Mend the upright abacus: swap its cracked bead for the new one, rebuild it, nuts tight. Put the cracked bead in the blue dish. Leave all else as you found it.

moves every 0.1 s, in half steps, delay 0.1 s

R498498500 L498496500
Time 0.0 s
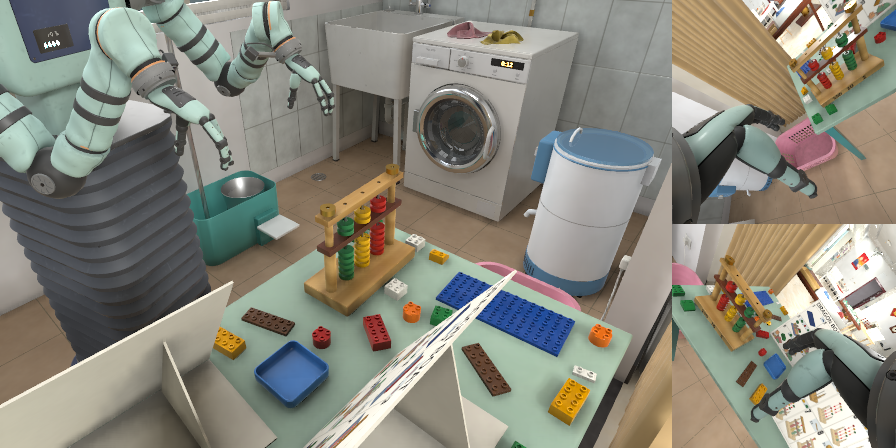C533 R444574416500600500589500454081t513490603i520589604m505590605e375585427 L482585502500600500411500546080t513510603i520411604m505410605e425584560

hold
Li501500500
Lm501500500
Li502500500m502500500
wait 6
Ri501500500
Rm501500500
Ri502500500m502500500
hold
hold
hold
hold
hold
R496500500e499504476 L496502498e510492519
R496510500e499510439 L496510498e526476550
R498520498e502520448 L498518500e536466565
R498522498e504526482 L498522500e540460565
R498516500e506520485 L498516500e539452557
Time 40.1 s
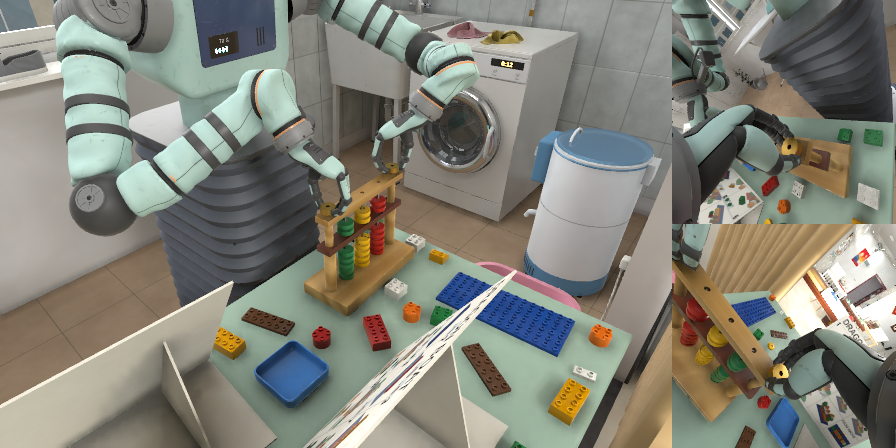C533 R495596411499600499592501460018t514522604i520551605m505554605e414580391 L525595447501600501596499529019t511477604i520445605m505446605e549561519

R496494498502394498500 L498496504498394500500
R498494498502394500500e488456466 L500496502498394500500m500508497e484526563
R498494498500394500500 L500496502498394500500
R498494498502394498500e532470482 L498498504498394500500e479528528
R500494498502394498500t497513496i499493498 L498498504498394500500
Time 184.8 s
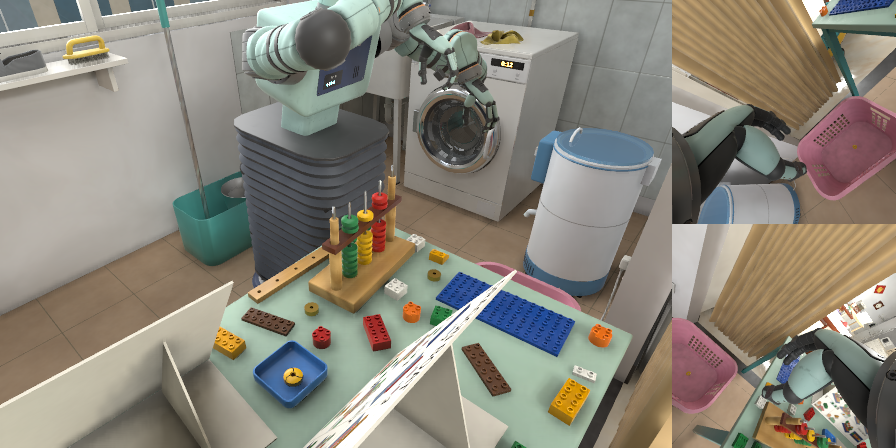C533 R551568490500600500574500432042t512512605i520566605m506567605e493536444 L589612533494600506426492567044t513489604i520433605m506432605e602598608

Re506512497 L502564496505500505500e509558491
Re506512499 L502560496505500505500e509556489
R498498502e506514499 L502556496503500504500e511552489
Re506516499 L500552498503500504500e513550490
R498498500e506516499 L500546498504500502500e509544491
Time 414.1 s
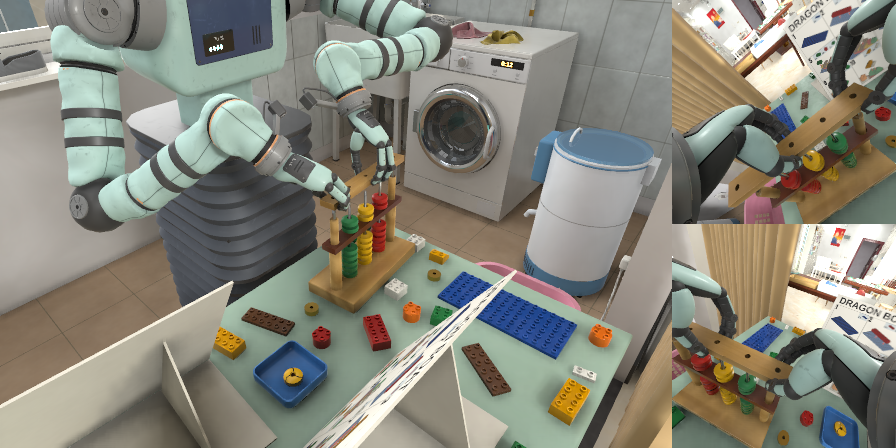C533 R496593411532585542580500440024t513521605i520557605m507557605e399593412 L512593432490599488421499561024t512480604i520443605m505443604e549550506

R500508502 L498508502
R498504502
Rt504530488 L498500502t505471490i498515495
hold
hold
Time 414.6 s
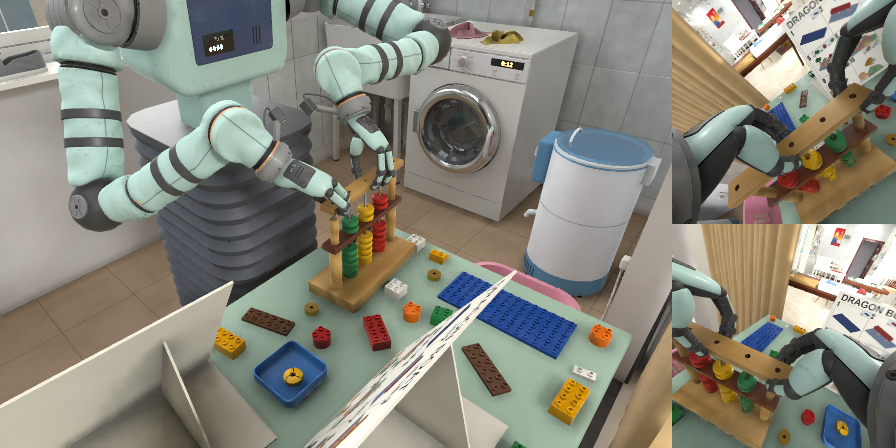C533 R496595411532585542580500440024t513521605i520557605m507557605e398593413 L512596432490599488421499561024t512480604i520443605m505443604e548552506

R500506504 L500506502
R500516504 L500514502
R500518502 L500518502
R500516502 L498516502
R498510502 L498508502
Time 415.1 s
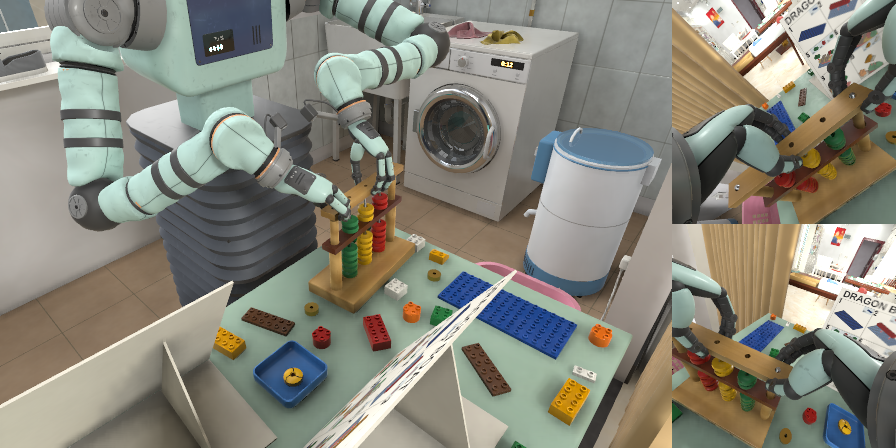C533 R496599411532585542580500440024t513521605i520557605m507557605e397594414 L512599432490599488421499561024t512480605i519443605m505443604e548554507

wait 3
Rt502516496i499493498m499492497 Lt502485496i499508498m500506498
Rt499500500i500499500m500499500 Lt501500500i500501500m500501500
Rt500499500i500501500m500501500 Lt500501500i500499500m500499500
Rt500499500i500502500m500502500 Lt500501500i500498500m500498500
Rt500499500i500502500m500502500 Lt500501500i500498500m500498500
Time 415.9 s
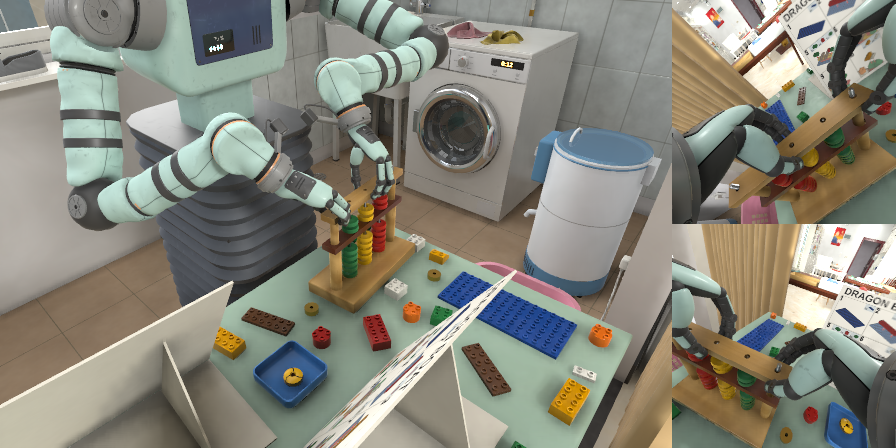C533 R496600411532585542580500440028t513518605i520559605m507559606e396594415 L512600432490599488421499561028t512482605i520442605m505442605e548555507

Rt500498500i500503500m500503500 Lt500502500i500497500m500497500
Rt500492499i500508500m500507500 Lt501509499i500492500m500492500
Ri500508500m499507499 Lt501507499
Ri500505500m499505500 Lt500505500
Rt500498500 Lt500501500
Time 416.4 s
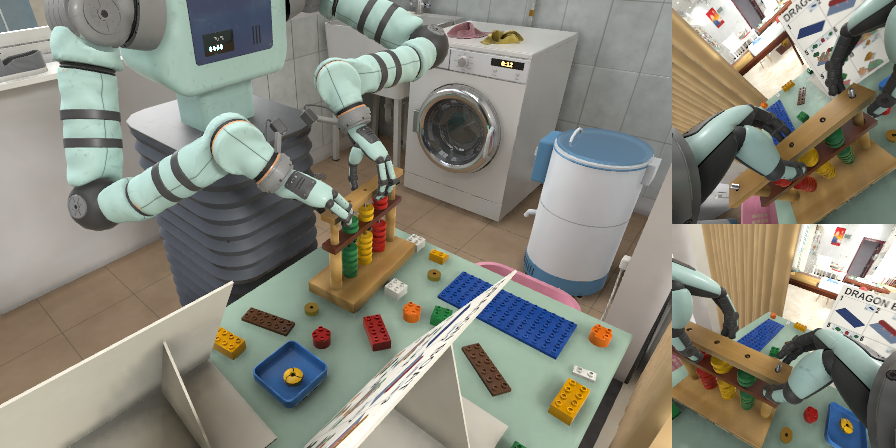C533 R496600411532585542580500440044t513511604i520567605m506567605e396594415 L512600432490599488421499561043t513490604i520433605m505433605e548555507

hold
Lt500499500m501499500
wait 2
R498492500 L500494502
R495484495 L500486502
R489476491 L502474504
R484468484 L507460507
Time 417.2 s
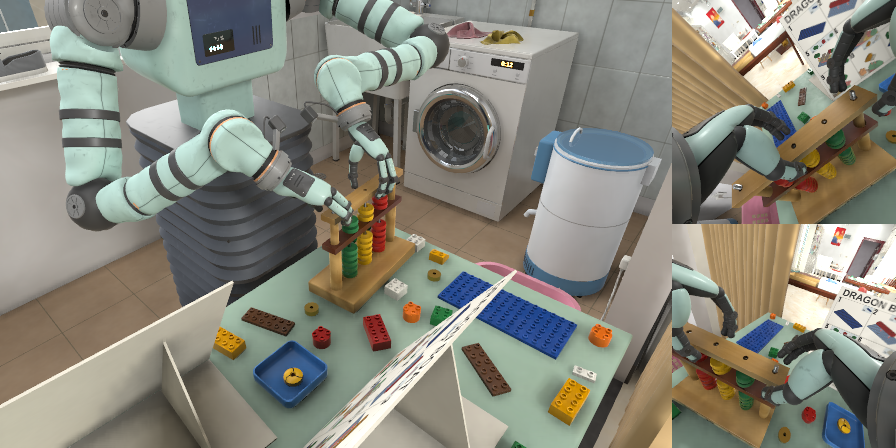C533 R496598410532585542580500440044t513510604i520568605m506568606e396594414 L512598432490599488421499561044t513489604i520433605m506432605e548554507

R479480477498500504500e494492485 L517460506502506498500
R475508473491502509500e487494494 L530474504500516498500
R470538468482502514500e474496497 L546488504500524498500
R460560461476502517500 L560496505500530496500
R462576467475504521500 L568498504500534496500
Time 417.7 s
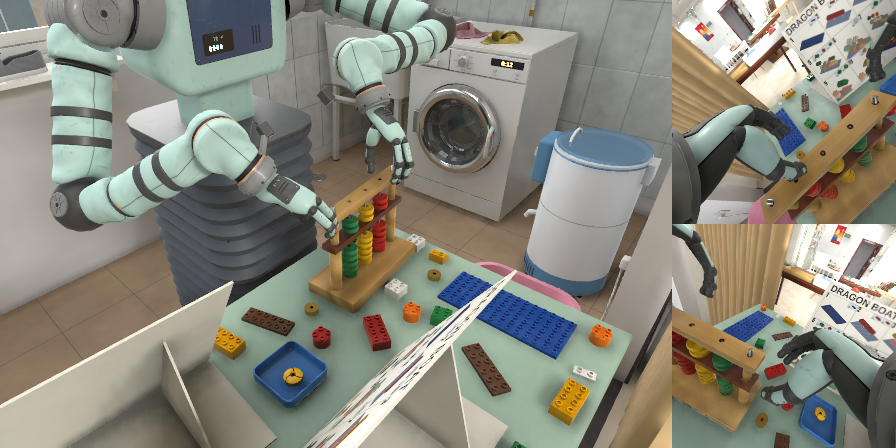C533 R488602402526591533579500439044t513510604i520568605m506568606e392592411 L521592433490599490430500571044t513489604i520433605m506432605e552548513

R474586483473504521500 L570498502500536496500
R488590501471504521500 L566502500500536496500
R500590516471504523500 L561510499500536496500
R509578525473504521500 L553520498500536496500
R511562527480502516500 L545532495498536496500
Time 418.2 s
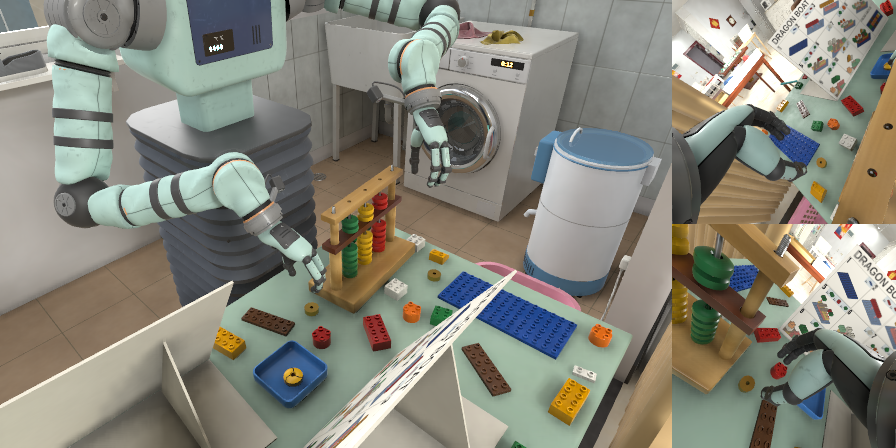C533 R484629400505600506576500436044t513510604i520568605m506568606e390596420 L541595433491600495462501592044t513489604i520433605m506432605e557542527

R508538519487502510500 L533538494498536496500
R503514508 L521536494500536496500
L511536491500536496500
L507540491501536494500
L505546491501534494500
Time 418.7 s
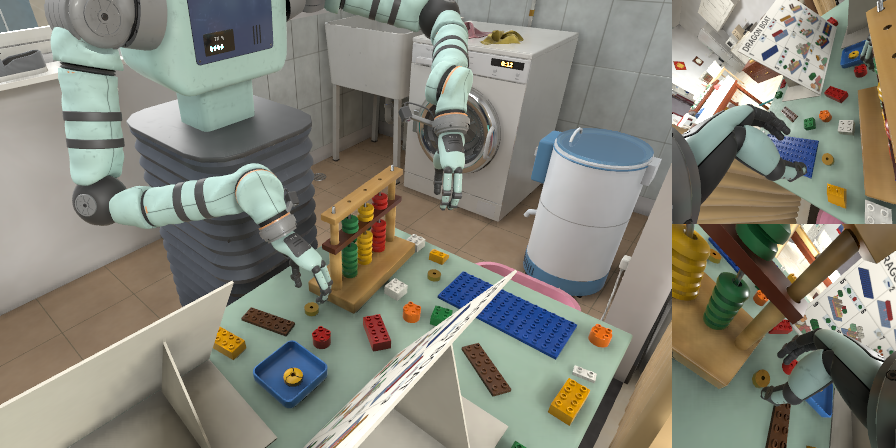C533 R485634402500600500576500435044t513510604i520568605m506568606e393597423 L547605431493600497492502600044t513489604i520433605m506432605e556543526

L501550490498534496500
L497556490498536496500
L495558487501536494500
L492560487501536494500
L490564487501536494500
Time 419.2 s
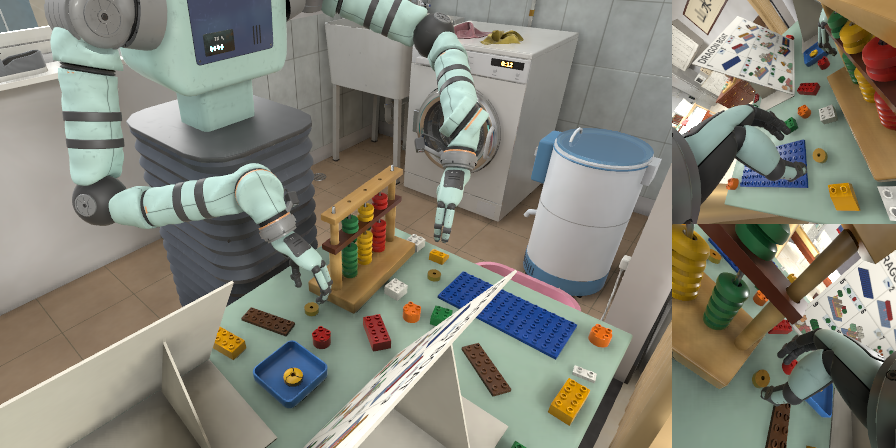C533 R485634402500600500576500435044t513510604i520568605m506568606e393597423 L547623427497600500529501596044t513489604i520433605m506432605e551554516

L491558489501532494500
L493542493498524496500
L495524495498514498500
L496508500500506498500
hold
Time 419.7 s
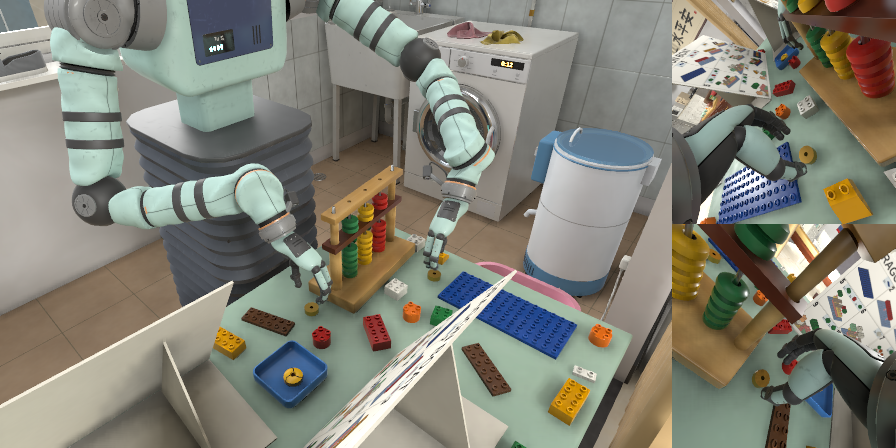C533 R485634402500600500576500435044t513510604i520568605m506568606e393597423 L546634424499600500547501588044t513489604i520433605m506432605e545562510

hold
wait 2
L500496500
hold
R498498500 L500496500
hold
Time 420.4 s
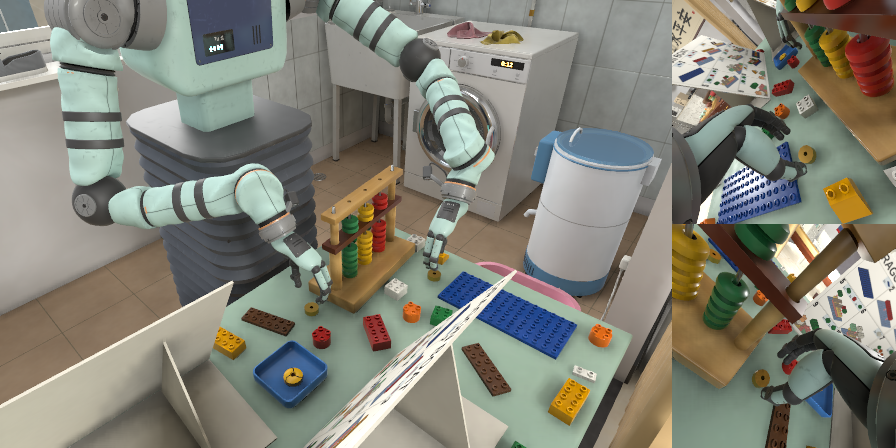C533 R485634402500600500576500435044t513510604i520568605m506568606e393597423 L546634424500600500547500588044t513489604i520433605m506432605e544562509

hold
hold
R500512500t500502500i500499500m500499500 L498512502t500497500i500501500m500501500
R500528500 L498528502t500493500i500503500m500503500
R498534500t500501500 L500534500t500498500i500501500m500501500
R498532502 L500532500t500501500
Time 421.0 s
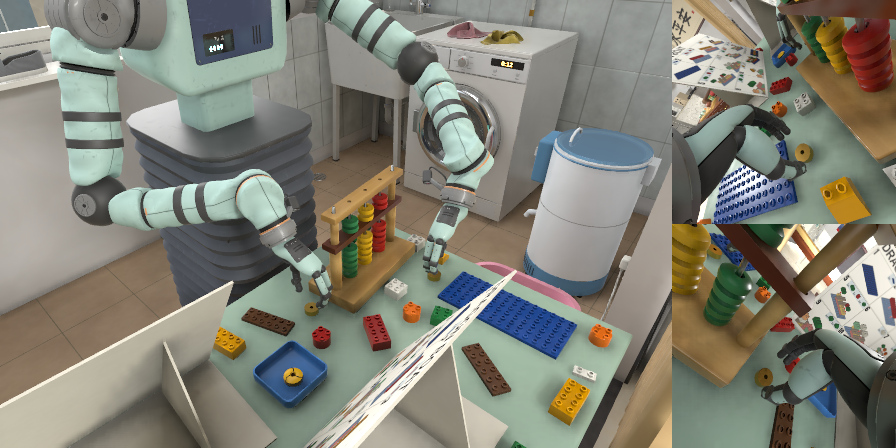C533 R485638402500600500576500435043t513512604i520567605m506567606e393597422 L546638425499600500547500588040t513487604i520434605m506433605e543564508

R500526502 L498526502t500503500
R500520502 L498518502
L498508502
R498500502
hold
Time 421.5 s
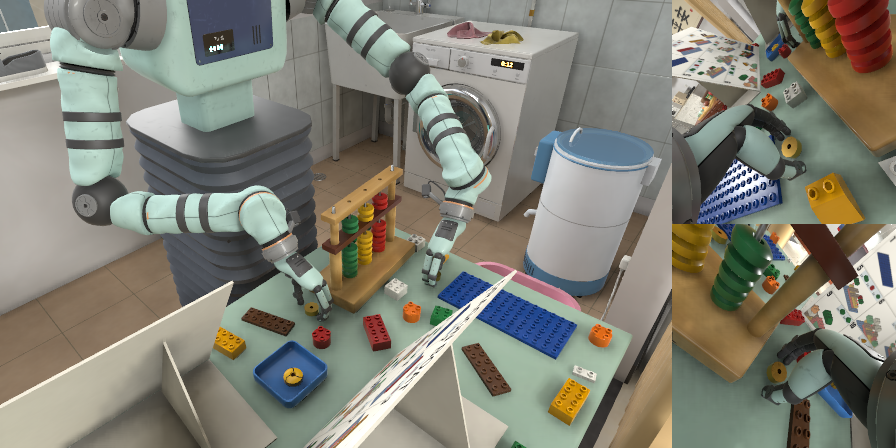C533 R485645402500600500576500435042t513512604i520567605m506567606e393597423 L546645424499600500547500588041t513487604i520434605m506433605e538568505

hold
R500496500t500503500i500497500m500497500 Lt500497500i500502500m500502500
Rt500505500i500495500m500494500 Lt500495500i500505500m500505500
Ri500495500 L498496502t500495500
Rt500504500i500495500m500494500 Lt500495500i500504500m500504500
Rt500504500i500495500m500494500 Lt500496500i500504500m500504500
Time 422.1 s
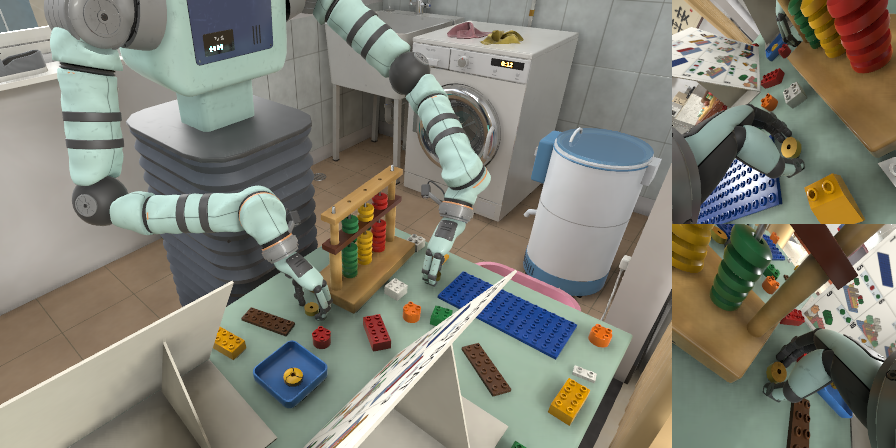C533 R485645402500600500576500435033t513516604i520562605m506561606e393597423 L546645424500600500547500588032t513483604i520439605m506438605e538568505

Rt500504500i500495500m500494500 Lt500496500i500504500m500504500
Rt500504500i500495500m500494500 Lt500496500i500504500m500504500
Rt500504500i500495500m500494499 Lt500496500i500504500m500504500
Rt500504500i500495500m500499499 Lt500496500i500504500m500504500
Rt500499500i500495500 L498494502t500501500i500499500m500504500
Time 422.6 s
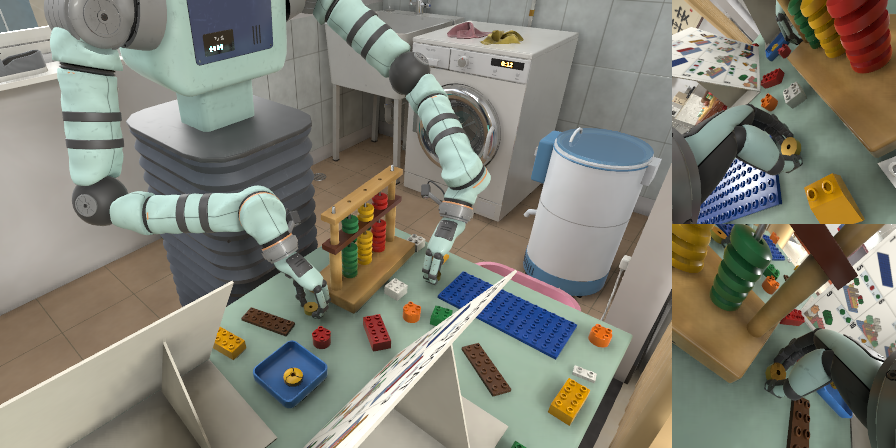C533 R485644402500600500576500435022t513520605i520554606m506554606e393597423 L546645424500600500547500588022t513478605i520444605m506444605e538568505

R498490502t500503499i500499499m499497499 L498488502t500497499i500501500m500501500
R498480502t500509498i499497499m499494499 L500480502t501490498i500504499m499502499
R500470500t501514497i499496498m500494498 L500470502t501485496i499506498m499504498e517480506
R500468500t501512497 L498468502t501489497
R498478502i499495499m500494498e501498492 L498478502t501489497i499506499m500506498
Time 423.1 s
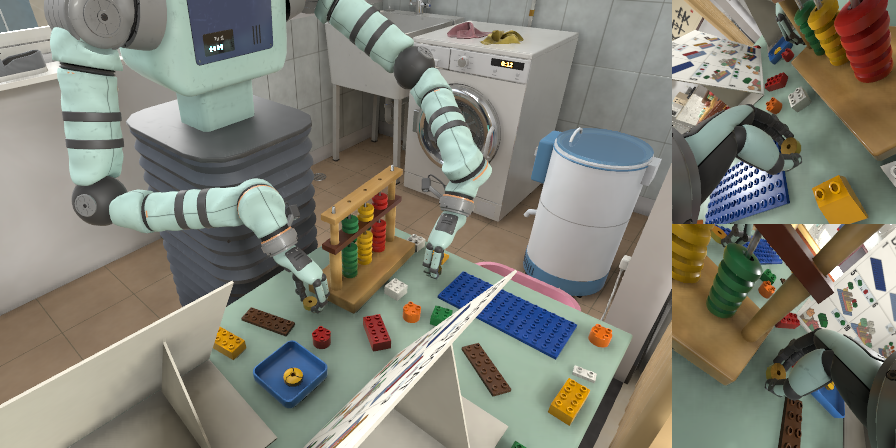C533 R485639402500600500576500435019t513521604i520553605m506554605e393597423 L546639424500600500547500588020t513476604i520444605m505444605e542564507

Rt500511498
Rm499493498
hold
hold
hold
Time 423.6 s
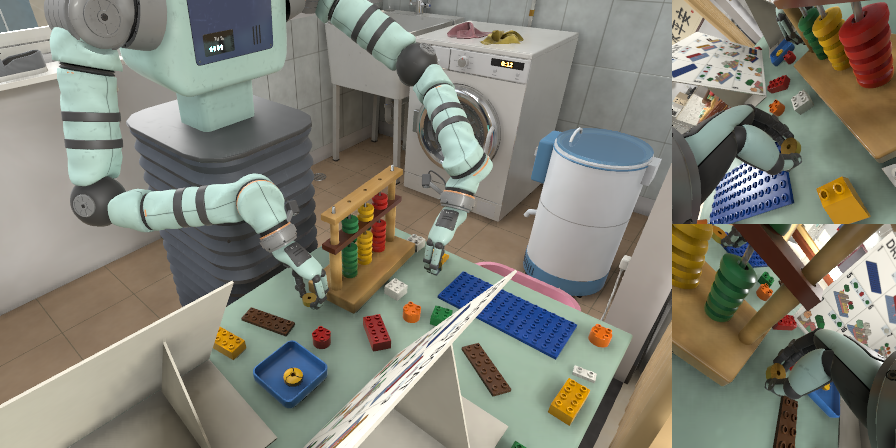C533 R485639402500600500576500435019t513521605i520553605m505553606e393597422 L546639424500600500547500588019t513477604i520444606m505444605e542564507

Le488518503
L498496500e475536505
Le469542504
Lt500488497i499507498m500506498e466542502
Lt500486496m500507497e464540498
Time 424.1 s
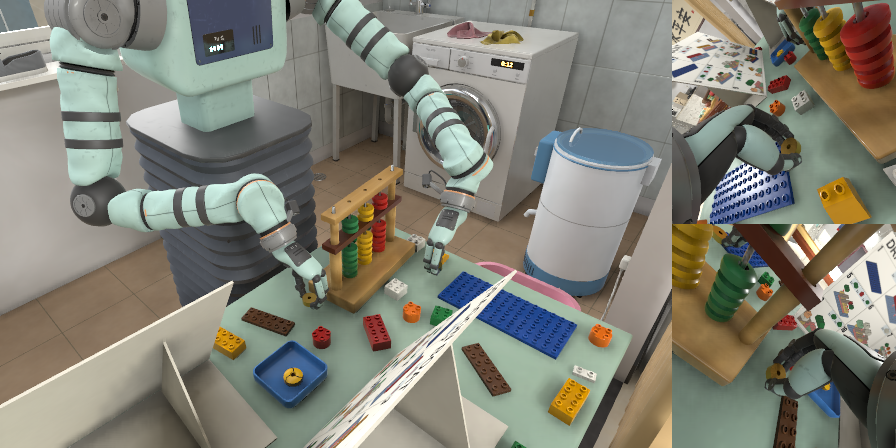C533 R485639402500600500576500435019t513521605i520553605m505553606e393597422 L546638424499600500547500588019t513477604i520445606m505444605e538570509

Li499508498e461536493
Lt501486496e457534489
R500488500500498500500 L498486502t502486496e465526494
R500464500500496500500 L498462504500496498500e489514509
R500440500500490500500 L499440506500488498500
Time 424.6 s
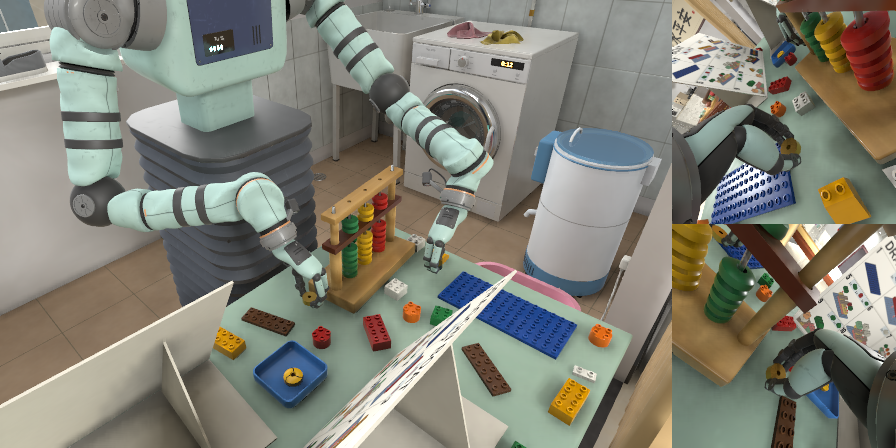C533 R485637402500600500577500436019t513521605i520553605m505553606e393597422 L545636424499600500547500588019t512477604i520445605m505444605e528580508

R500424498500480500500t499512497m500493497 L499426512500476500500
R501414494500470500500t499513496 L496418516500466500500
R501410494500466500500t499515496i499494498m500492496 L494416515500462500500
R501410494500464500500m500491496e509470439 L494418515500462502500
R503412494500464500500t500515496e514464435 L494420515500464502500
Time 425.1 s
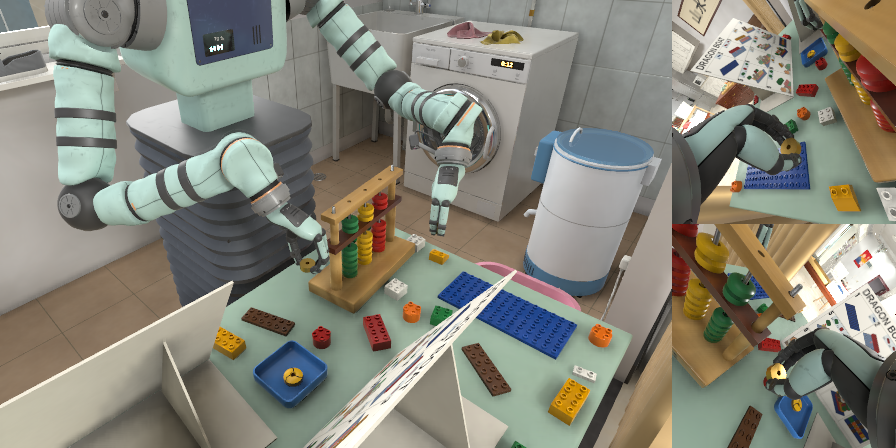C533 R485615400500600500590500456019t512521605i520553605m505553605e393593413 L545616428500600500520500598019t512477604i520445605m505445605e531581518

R504418497500466500500 L492426519500464500500
R508426503500466500500 L485432524500462500500e502502516
R511434509500464502500 L479438528500462500500
R516442516502464502500 L474446531500464500500
R523452525502466500500 L468456534500464502500
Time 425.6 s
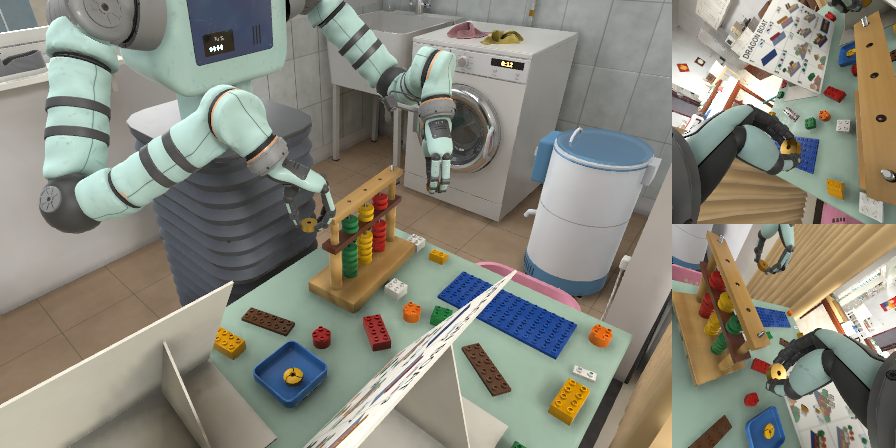C533 R489594402500600499600500492019t512521605i520552605m505553605e400582395 L541596435501600500481501598019t512477604i520445605m505445605e533581525

R530464536500466500500 L461466538500464502500
R533476544500470500500 L457474541502464500500
R529490540502476500500e542500505 L452482547502464500500e473522505
R521496529502466500500 L452486545502466500500
R508498517500434500500 L457492537502472500500
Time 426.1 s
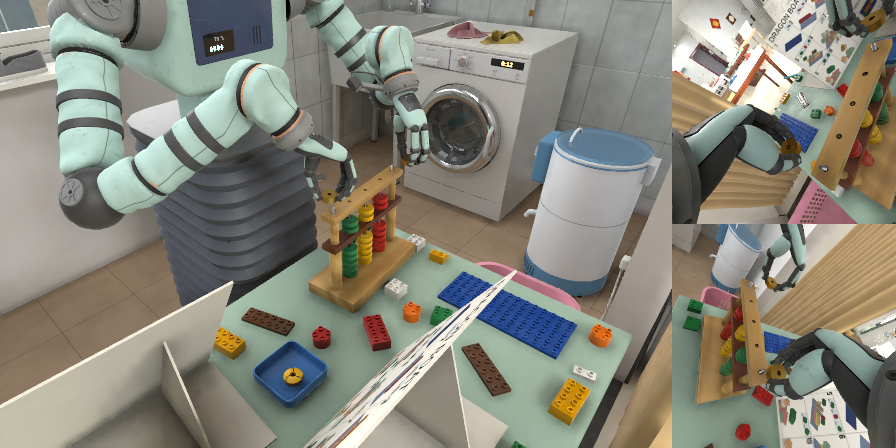C533 R496589411499600500598501518019t512521605i520552605m505553605e410579393 L531590445500600499451501587019t512477604i520445605m505445605e529584528

R502498504500410500500e526474481 L469498526502466502500
R500498498502404500500 L482500512502434502500e420540448
R500496500502404500500 L494498501502418500500e375548416
R498496500500404498500 L496498498502432498500
R498496500500404500500e562458487 L494500499502450498500
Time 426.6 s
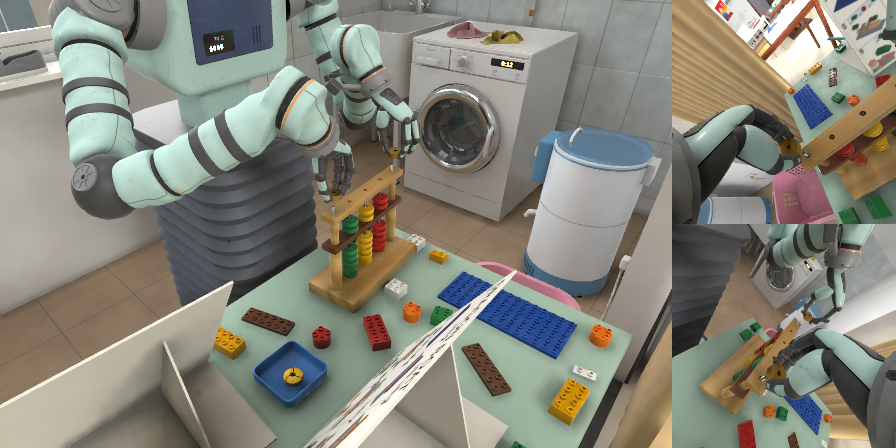C533 R497589412500600499551501586019t512521605i520552605m505553605e419572388 L526589450499600499413500549019t513477604i520445605m505445605e510594519

R500496502500406502500 L496500502502460500500
R500496504500406500500t502515496 L498502502502470500500
R500496504500406500500 L498512502502484498500
R500496502498416502500e561436497 L498516502
R500496500498438502500e545442497 L498508502
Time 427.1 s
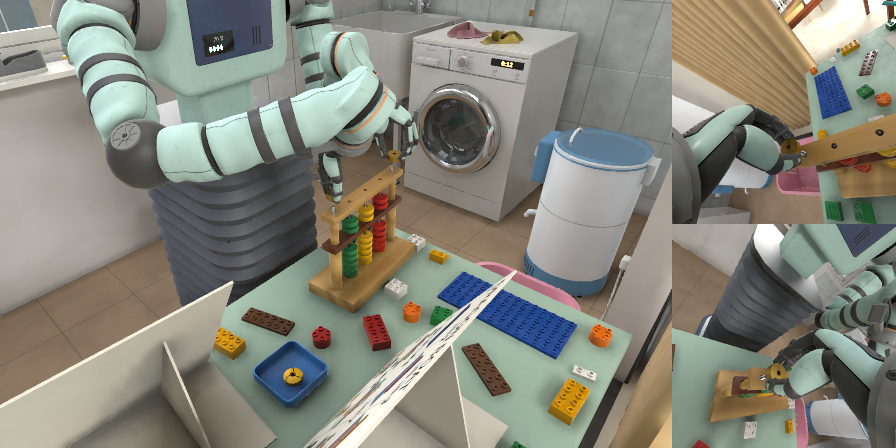C533 R497589412500600500456500590019t513521605i520552605m505553605e439555386 L526591450500600500403500522019t513477604i520445605m505445605e495596511

R500500500500462500500
R498510502500484500500e512488501
R496514502e502498500
R498506500e500502500
Re502500500
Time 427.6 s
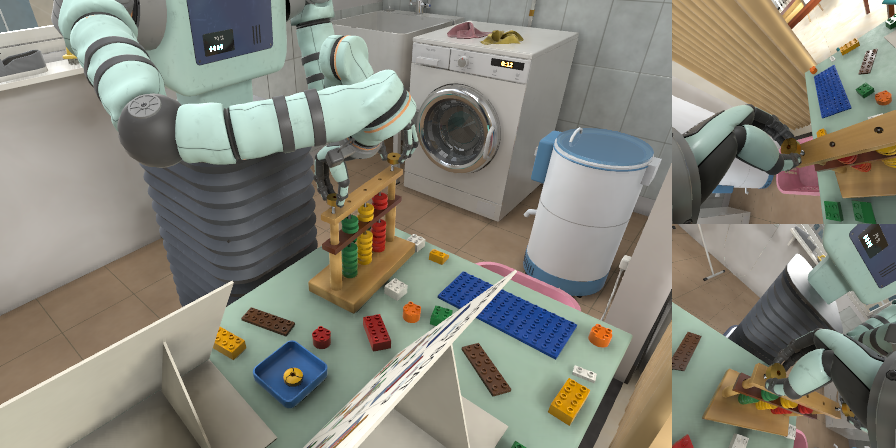C533 R497592412500600500441500581019t513521605i520552605m505553605e442551386 L525592450500600500403500523019t513477604i520445605m505445605e495596511

L500498502
hold
hold
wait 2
R496500503t500518494i499493498m499489495 L498500504t503483495i499509497m500508497
R493502505t501526491i499490497m499486493 L496504503t504476491i498513495m499512495
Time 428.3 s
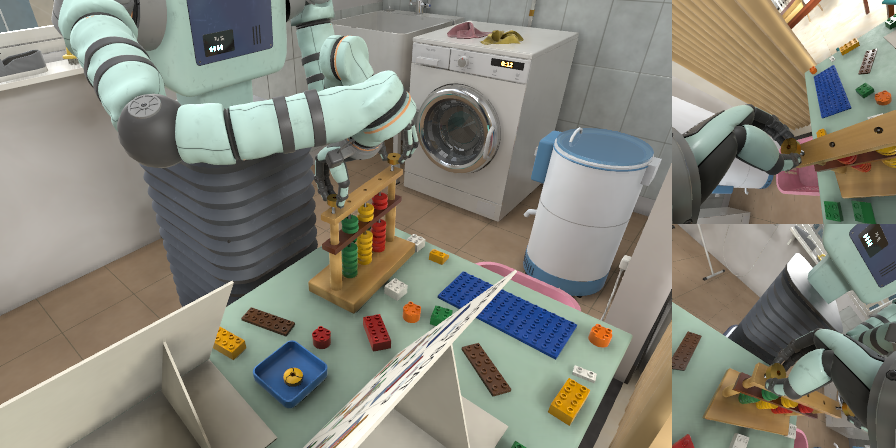C533 R497592412500600500442500581019t513521605i520552605m505553605e442551385 L525592450500600500403500523019t513477604i520445605m505445605e495596511

R495506505t501526490i498489496m499485493 L496508503t504475490
R498508504t501527490i498488496m499484493 L498510504t503474490i498513495m499512495
R500504502m500484492
L500506502
hold
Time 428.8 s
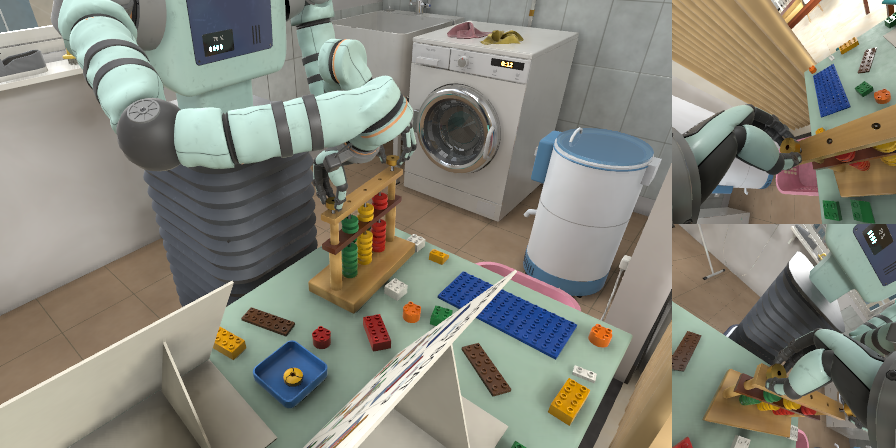C533 R496594412500600500442500581018t513522605i520551605m506552605e441552386 L525593450501600500403501523017t513476604i520446605m505445604e496596513

hold
L500496502t502476491i499512497m500511496
L500490502t502479492i499510497m500510496
L500492502t501481494m500509497
Lt501482494i498509497
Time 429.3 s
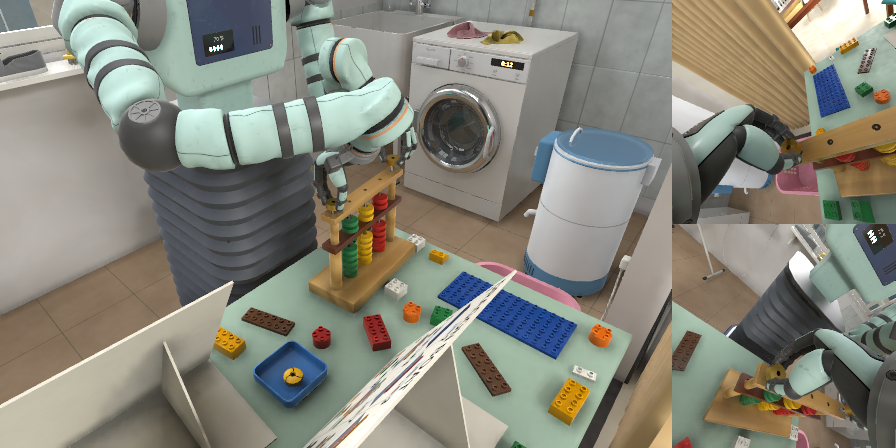C533 R496594412500600500442500581018t513521605i520551605m508552605e441552386 L525593450500600500403500523018t513476604i520446605m505445605e495596512

Lt501483495m500508497
Lt501484495i498508498
Rt503528489i498490496 Lt502481494i498509497m500509497
Lt502475490i498512496m499512495
L498502500t502474490i498513495
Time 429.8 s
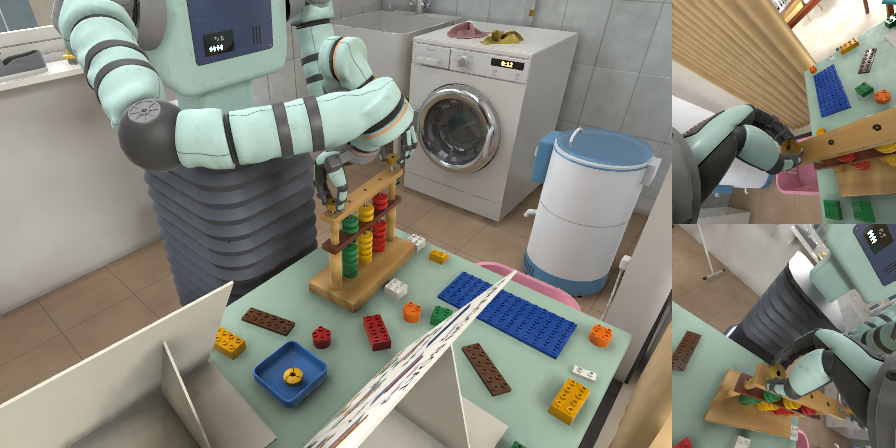C533 R496594412500600500442500581018t512521605i520551605m508552605e441552386 L525592450500600500403500523018t513476604i519446605m505445605e495596512

L498506500m500513495
L500506502t503474490i499514495
Li499513496
hold
hold
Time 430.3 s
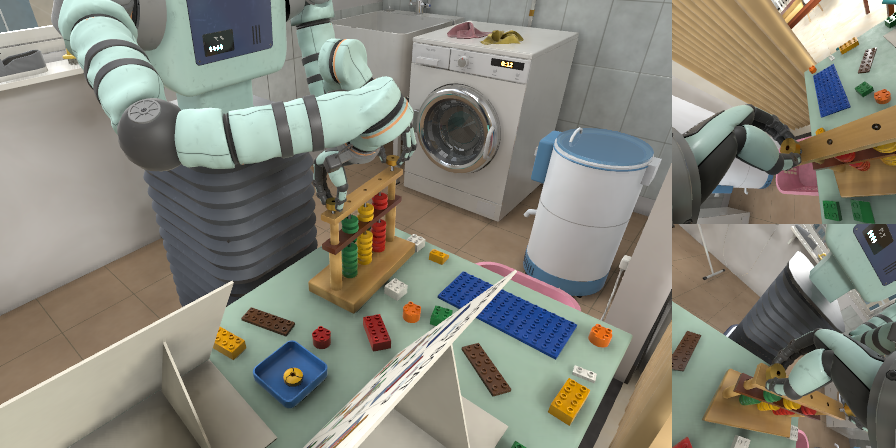C533 R496594412500600500442500581018t513521605i520551605m508552605e441552386 L525593450501600500403501523017t513476604i520447605m506445605e496596513

Rt504528489m496484492 L498496502t503476492i498511497m499511496
L498488502t502479493i498509497m499510496
L500488502t502481494e503496494
Lt502482494i498509497m499510496
Rt500527489m501486493 Li499508497m499509496
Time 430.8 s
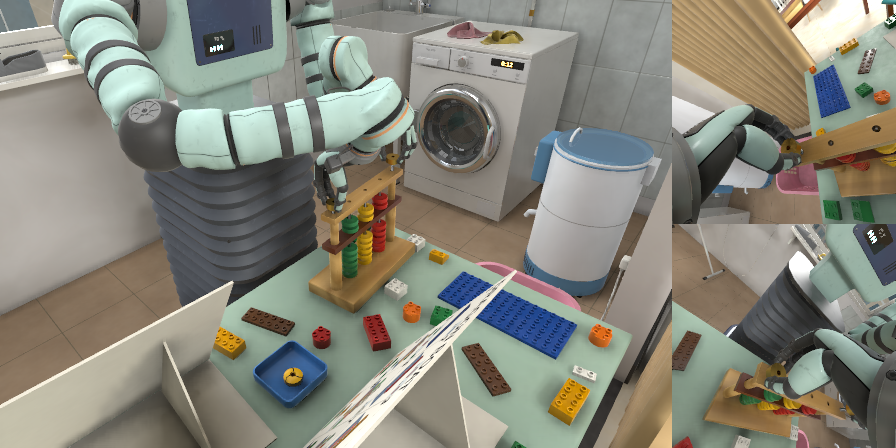C533 R496594412500600500442500581017t516522604i520552605m503551605e441552386 L525592450500600500403500523018t512476605i520446605m506445605e495596512

Lt502483495
Lt503480494i499509497m499510496
Rt498524492i499490497m502488494 L500500500t503474490i498512496m499513495
Rt496519494i499493498m502490495 L500504500i498513496
L500508502t503473489m499514494
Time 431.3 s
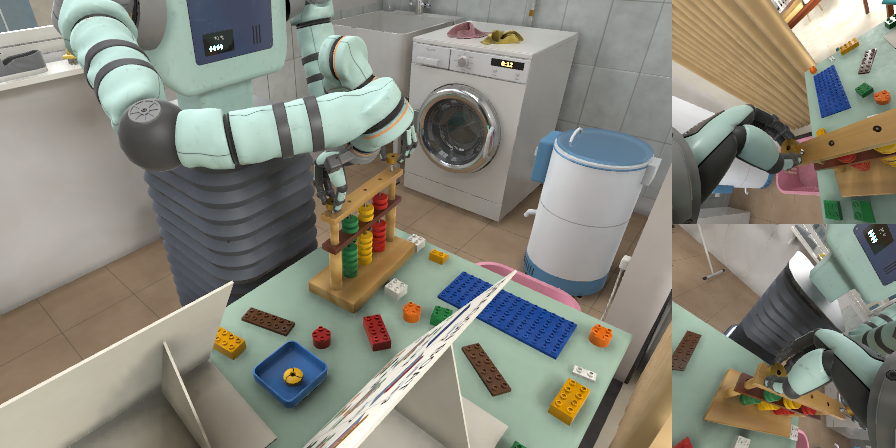C533 R496594412500600500442500581017t516522604i520552605m504552605e441552386 L525592450500600500403500523018t513476605i520447605m506445605e496596512

L500508502
Rm500488495 L500506502
hold
Rt499522493i499493498
Rt500522493m500487494
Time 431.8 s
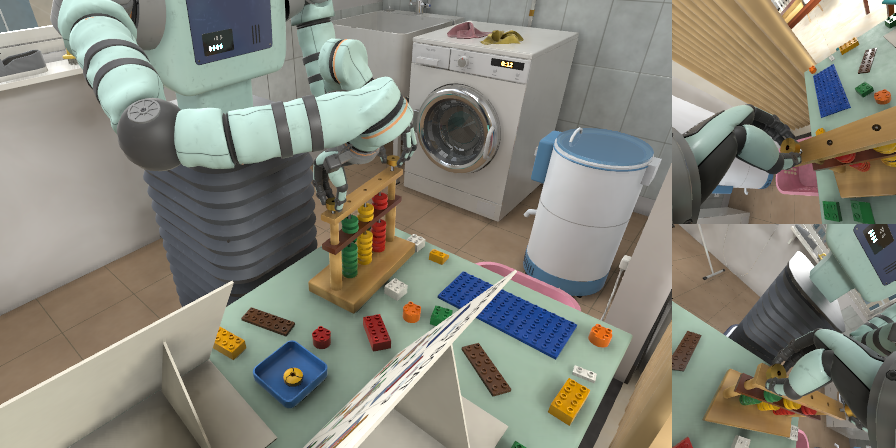C533 R496594412500600500442500581018t513522605i520552605m504553605e441552386 L525593450501600500403501523017t513476604i521447605m505445605e497596513

Ri499492498 L500504502t503475491m500513495
Rt500523492m500486493 L500496502t503477492i497511496m500511495
Ri498492497 L500488502t502479493i498510497m500510496
Rt501524492 Lt502480493i498509497m499510496
Rt501525491m499485493 Lt502481494m499509496
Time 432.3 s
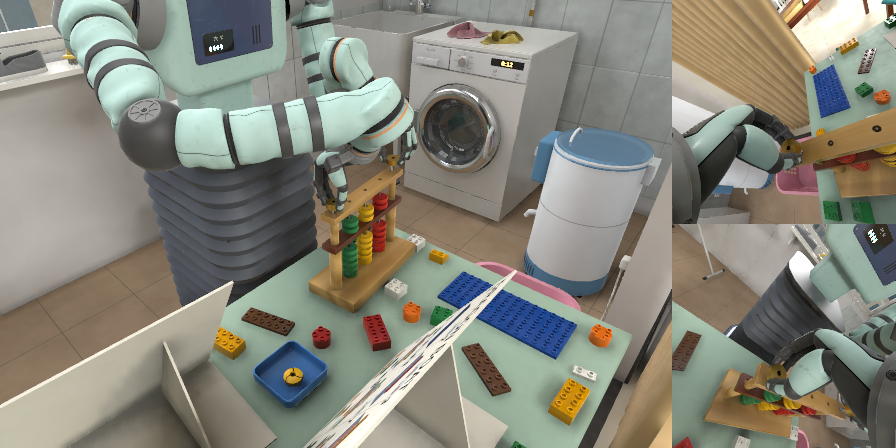C533 R496594412500600500442500581018t512522604i521551605m505553605e441552386 L525592450500600500403500523018t513477605i520447605m506445605e496596512

Ri498491497 Lt502482494i498508497
Lm499509497
Rt501526490m500485492 Lt502480493i498510497m499510496
L498500502t502474490i498513496m499513495
L498504502t502473489m500514494
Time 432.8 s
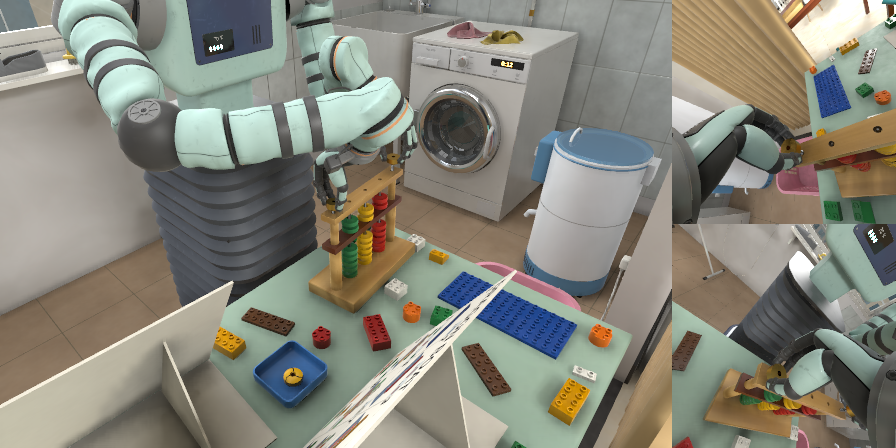C533 R496594412500600500442500581017t513522604i520551605m503552605e441552386 L525592450500600500403500523018t513476605i519446605m505445605e496596512

Rt501527490i498489496m502484492 L498506504
L500506504
L500506502i499514495
hold
hold
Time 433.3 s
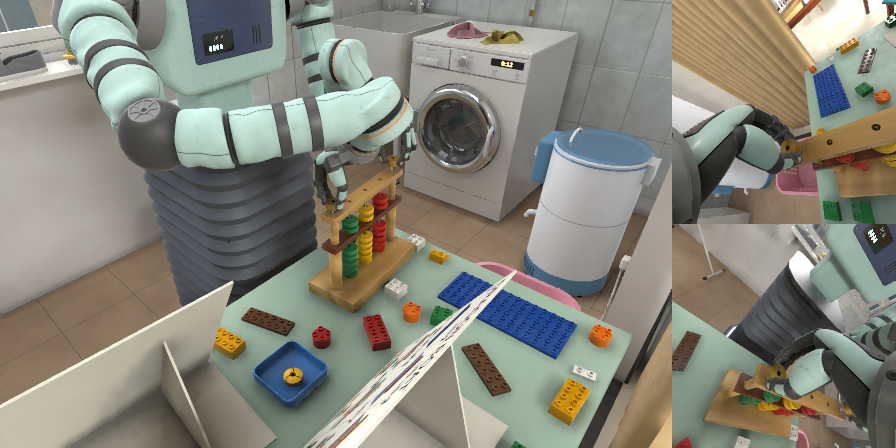C533 R496594412500600500442500581018t513522605i520551605m508552605e441552386 L525593450501600500403501523017t514476604i520447605m506445605e497596513

L500496502t502476491i497511496m499512495
L500488502t501478493i497510497m499511496
L500490502t501480493i498509497m499510496
Lt501481494i499509497
Lt501482494i499508497m500509496
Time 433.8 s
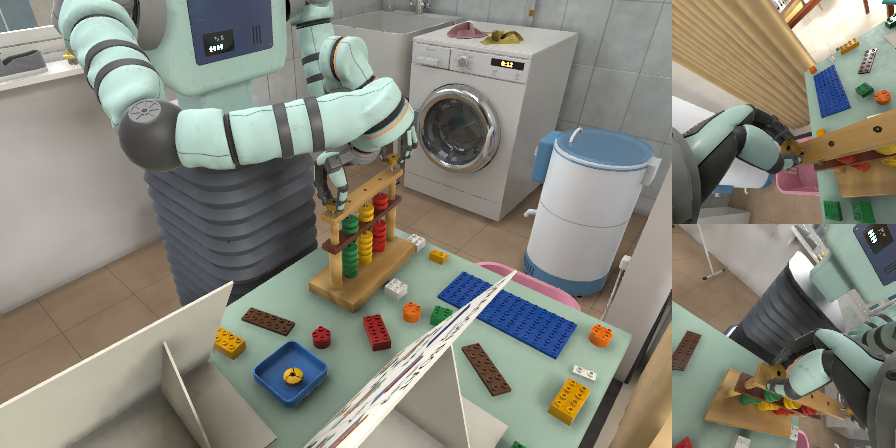C533 R496594412500600500442500581018t512521605i520551605m508553605e441552386 L525592450500600500403500523018t513476605i520447605m505445605e495596512

hold
Rt503528489i498491496 L498496502t501479493i498509497m500510496
L498500502t502474490i498513496m499513494
L498504502t502473489m499514494
L498506502
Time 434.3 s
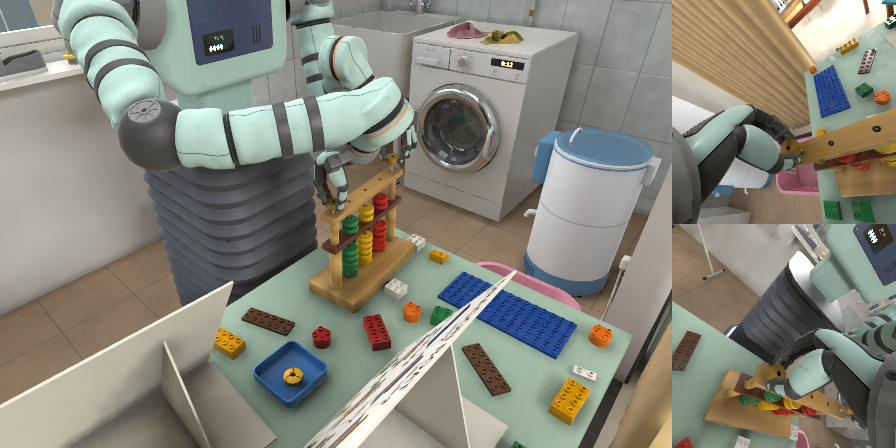C533 R496594412500600500442500581018t512522605i520551605m508553605e441552386 L525592450500600500403500523018t513476605i520447605m506445605e495596512

L500506502t503473489
L500504502
hold
Rt504528490i498491498 L500504500
hold
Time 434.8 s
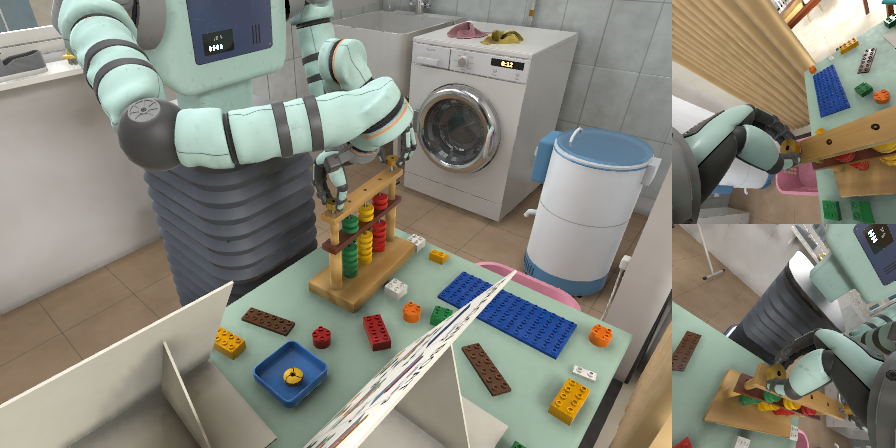C533 R496594412500600500442500581018t512521605i520551605m508553605e441552386 L525593450500600500403500523017t513476604i520447605m506445605e496596513

L500502502t503475490i498512496m499513494
L500496502t503477492i498510497m499512495
L500488502t502479493i498509497m499511496
L500488502t502480494m499510496
Lt502481494i498509497
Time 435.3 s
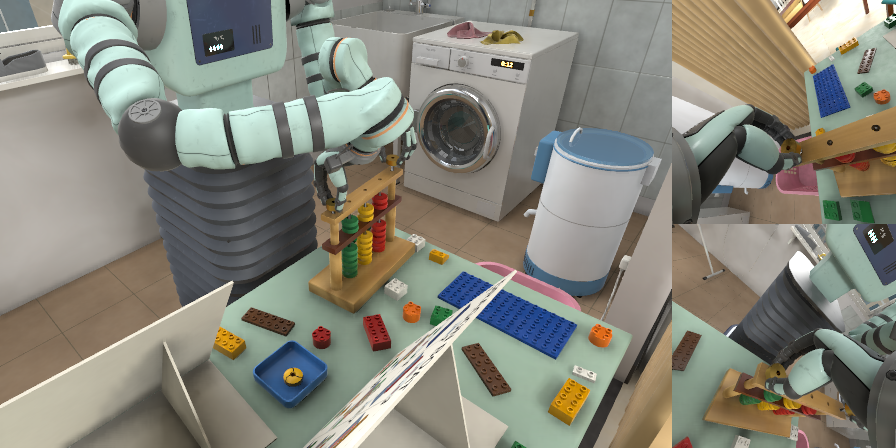C533 R496594412500600500442500581018t514522605i520551606m508552605e441552386 L525592450500600500403500523018t513476605i520447605m506445605e495596512

Lt502482494i499508497
Lm500509496
Lt502480493i499509497m500510495
L498502502t502474490i498512496m499513494
L498504500t502473489i498513496m499514494
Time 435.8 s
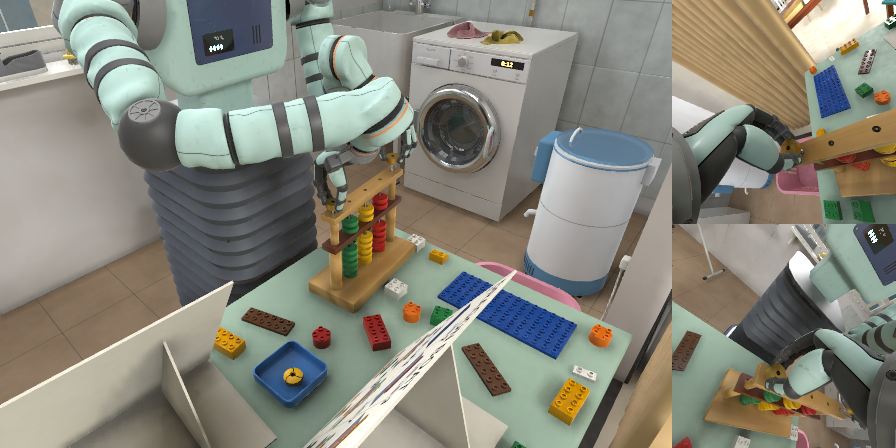C533 R496594412500600500442500581018t514522605i520551606m508552605e441552386 L525592450500600500403500523018t513477605i520447605m506445605e495596511

L500506500e519500508
L500508502
hold
hold
Rt503528489i499490496m496483491
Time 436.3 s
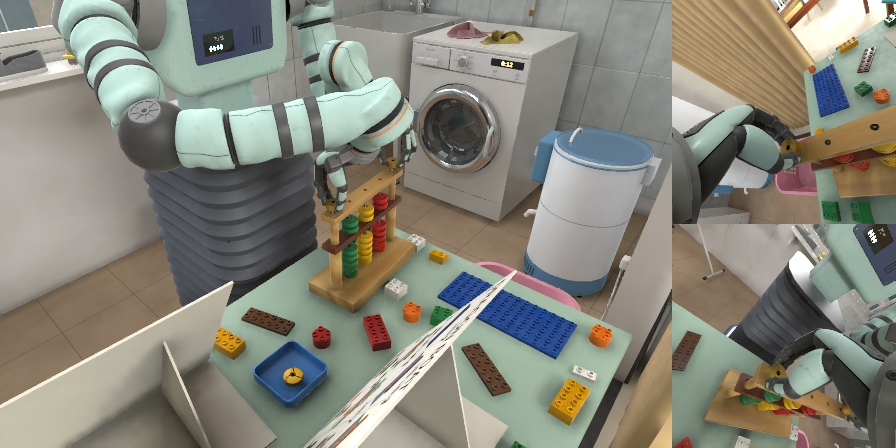C533 R496594412500600500442500581018t514522605i520551606m508552605e441552386 L525594449500600500403500523017t513476604i520447605m505445605e497596513

hold
R498498502500502500500 L498498502500504500500
R500500504500516500500t500527489m504488494 L498500502500516500500
R500502504498532500500t499526490i497489496m505490496 L500502504500530500500
R500502504500536500500 L500502504500538502500
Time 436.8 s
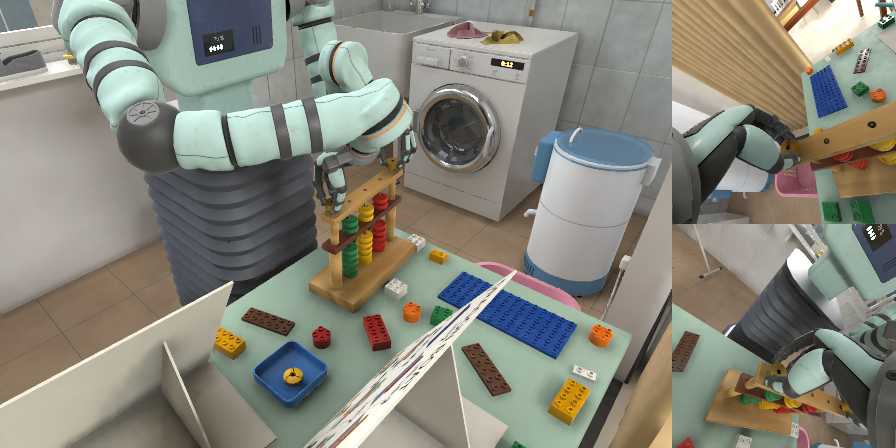C533 R496594412500600500449500586015t517523604i522552605m502550604e439554385 L525595449500600500405500531017t513476604i520447605m505445605e503596517

R498502504500538500500t498526490m501486493 L500502504500538502500e580480542
R498500502500538498500 L500500504500538500500
R500498502500538498500 L500500504500538500500
R500498504500538500500 L500498504500538502500
R502500504500538500500 L500500504500538502500
